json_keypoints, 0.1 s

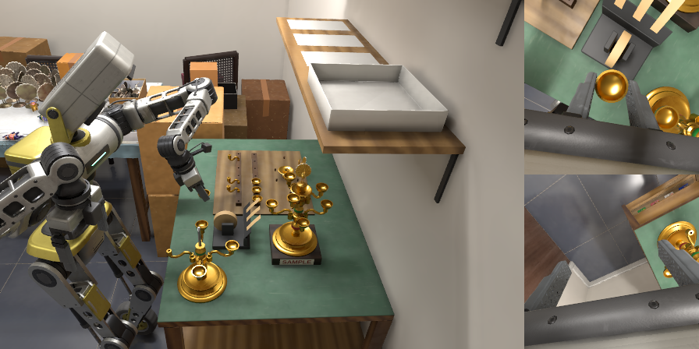R 280 -319 348, 0 0 -100, 0 100 0, 110. L 389 91 196, 33 24 -91, 56 -83 -2, 38. Base. Camera 735 -818 966, -14 80 -58, 98 21 5
{"right": {"points": [279.8, -319.3, 467.8, 279.8, -384.4, 347.8, 279.8, -254.4, 347.7]}, "left": {"points": [349.6, 62.4, 305.6, 405.1, 67.5, 195.5, 372.8, 115.2, 196.5]}, "base": [0.0, 0.0, 0.000]}

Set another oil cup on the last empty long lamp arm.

{"right": {"points": [279.7, -319.4, 467.9, 279.7, -384.3, 347.9, 279.7, -254.3, 347.9]}, "left": {"points": [331.7, 21.4, 310.2, 380.5, 33.9, 200.8, 372.2, 52.6, 201.1]}}
